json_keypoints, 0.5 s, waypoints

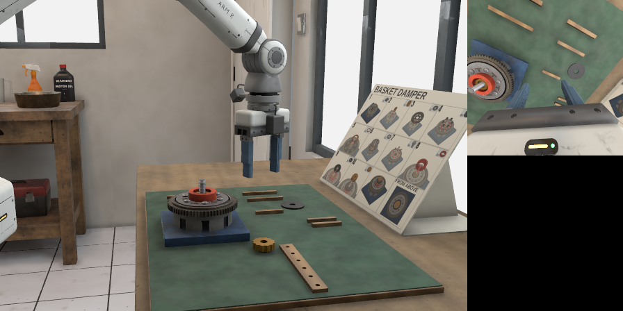R 598 344 931, -1 0 -100, 77 64 -1, 66. Base. Camera 522 -593 1155, 2 98 -21, 100 -2 0
{"arm": {"points": [599.1, 344.2, 1051.0, 565.0, 316.1, 931.4, 631.0, 371.5, 930.6]}, "base": [0.0, 0.0, 0.000]}

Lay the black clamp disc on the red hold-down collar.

{"arm": {"points": [671.0, 399.7, 1002.2, 637.5, 372.0, 882.3, 703.6, 427.5, 882.1]}, "base": [0.2, 0.0, 0.000]}
